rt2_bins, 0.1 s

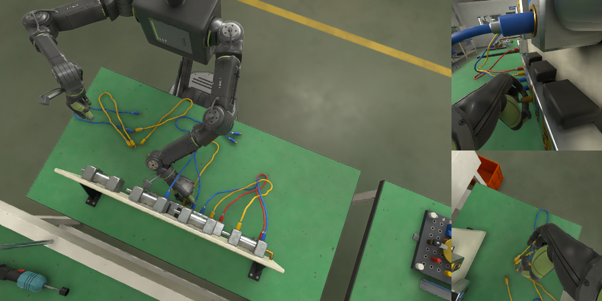R 513 -153 1082, 33 52 -79, -3 -83 -56, 14, tips 17 26 106, 17 67 108, 7 43 74, -10 40 66, -22 39 59. L 652 282 898, 53 28 -80, 11 -96 -26, 0, tips 13 -36 105, 19 -57 108, 7 -45 62, -10 -44 56, -22 -42 51. Base. Camera 653 462 2110, -22 -9 -97, -39 92 0

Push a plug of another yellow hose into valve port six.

0 128 128 128 128 128 128 217 128 128 128 128 128 128 128 128 128 128 128 128 128 128 128 126 128 127 128 130 125 255 128 128 128 128 128 128 128 128 128 128 128 128 128 128 128 128 128 128
